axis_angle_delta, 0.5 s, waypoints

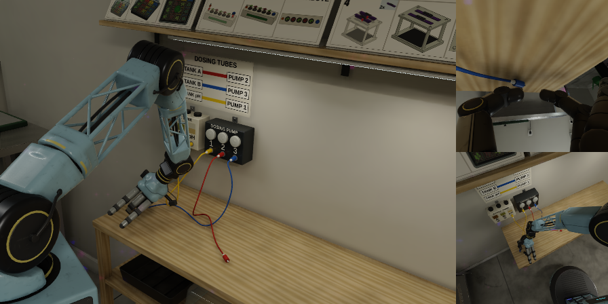R 541 537 855, -42 45 -79, -82 -55 13, 27, tips 0 -27 158, 30 125 157, 0 24 161, -30 124 157. Base. Camera -18 -726 1632, 57 73 -37, 80 -60 5

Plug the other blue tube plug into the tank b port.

position: 1.4 2.0 -0.6; rotation: -0.27 -0.33 0.90 35.4; thumb: 0.0 0.0 0.0; index: 0.0 0.0 0.1; middle: 0.0 0.0 0.0; ring: 0.0 0.0 0.0
base: 0.0 0.0 0.0
